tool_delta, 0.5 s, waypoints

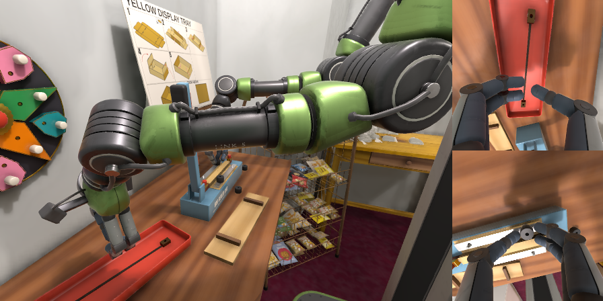R -24 298 717, 3 100 5, 50 -6 87, 22, tips 0 -21 145, 12 19 146, -12 18 146. L -196 304 318, -5 100 4, -75 -7 65, 9, tips 0 14 129, 12 -13 131, -12 -13 131. Base. Camera 382, 1 35 94, 100 -2 0

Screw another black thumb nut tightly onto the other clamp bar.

R500499500501507371503t500499500i500502500m500502500 L500500500500500500501t500501500i500500499m500501499 B500500500
